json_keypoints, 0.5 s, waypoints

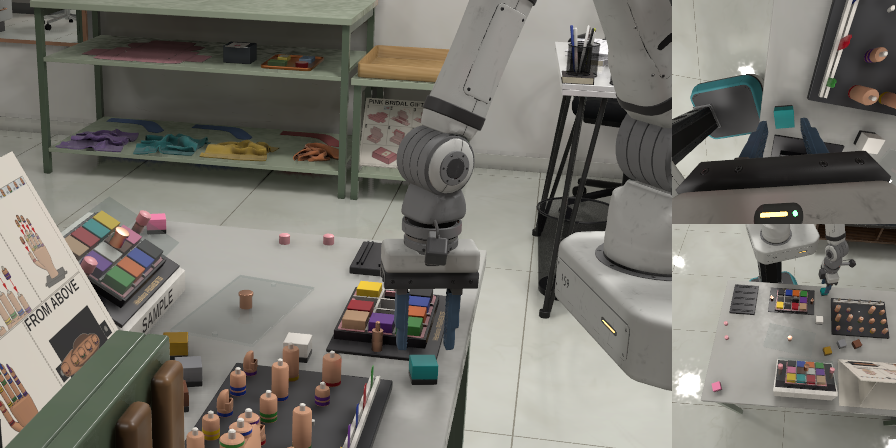R 419 142 43, 0 0 -100, 100 -10 0, 46. Camera 744 1344 606, -16 -93 -32, -99 16 3
{"arm": {"points": [419.0, 142.6, 162.9, 385.7, 145.6, 43.0, 451.8, 139.2, 42.9]}}

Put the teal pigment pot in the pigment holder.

{"arm": {"points": [419.6, 143.5, 138.5, 390.2, 146.2, 18.6, 448.3, 140.6, 18.4]}}
